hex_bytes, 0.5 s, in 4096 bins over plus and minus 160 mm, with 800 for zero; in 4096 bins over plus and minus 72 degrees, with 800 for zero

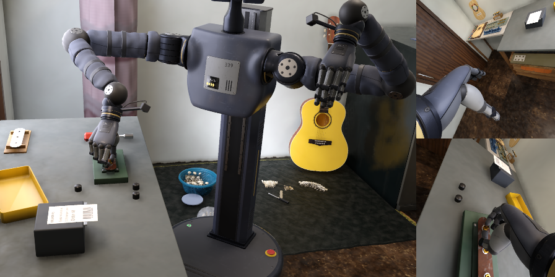R -259 704 1365, 0 100 1, -19 1 -98, 6, tips 17 32 106, 18 62 108, 6 44 74, -10 40 66, -21 39 60. L 325 393 1217, 0 100 0, 45 0 89, 96, tips 15 12 123, 21 -106 124, 4 -106 125, -13 -107 122, -28 -104 102. Camera 740, 2 40 92, 100 -6 0

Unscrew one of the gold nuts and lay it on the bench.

7F47F17FD7FB802E95EFB8008008008008008008008008008008008008008008007FF801800800800800000800800800800800800800800800800800800800800800
